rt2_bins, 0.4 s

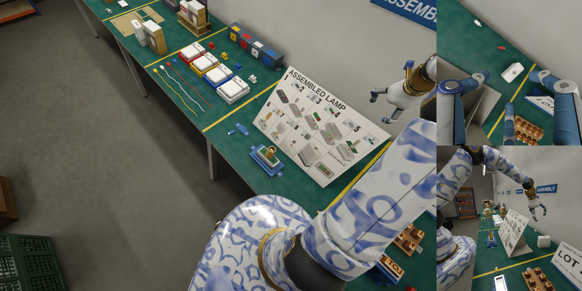R 659 -158 254, 39 -14 -91, -31 -95 1, 76, tips 0 -46 146, 40 23 146, -40 23 146. Base. Camera -2 179 788, 42 21 -88, 44 -90 0

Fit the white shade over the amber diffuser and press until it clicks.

0 144 93 60 138 158 77 118 128 128 128 128 128 128 128 128 128 128 128 128
